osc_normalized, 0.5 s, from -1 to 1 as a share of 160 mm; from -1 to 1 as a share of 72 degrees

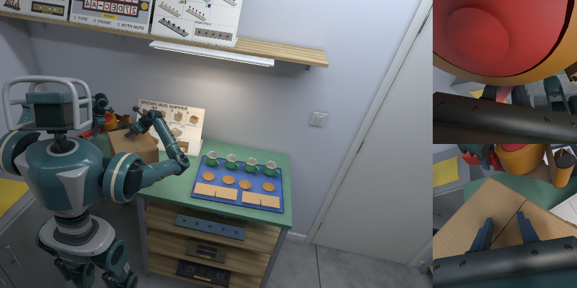R 519 31 221, 1 73 -68, 100 -1 0, 42. L 497 238 182, -17 27 -95, -58 -81 -13, 22. Base. Camera -604 -640 1104, 80 13 -59, 23 -97 10

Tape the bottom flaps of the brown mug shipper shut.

[0.000, 0.000, 0.000, 0.000, 0.000, 0.000, 0.23, 0.132, -0.098, 0.701, 0.073, -0.164, -0.427, 1.00, 0.000, 0.000, 0.000]
